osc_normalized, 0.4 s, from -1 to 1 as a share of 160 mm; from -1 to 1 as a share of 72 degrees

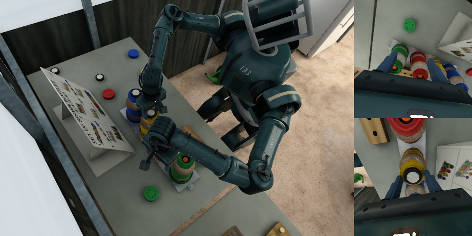R 480 53 188, -1 -1 -100, 88 48 -1, 55. L 508 276 241, 0 0 -100, 52 -86 0, 76. Base. Camera 616 550 996, -24 -47 -85, -95 28 12

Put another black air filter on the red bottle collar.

[-0.005, -0.001, 0.085, 0.000, 0.000, 0.000, 0.01, 0.000, 0.000, 0.000, 0.000, 0.000, 0.000, -0.38, 0.000, 0.000, 0.000]
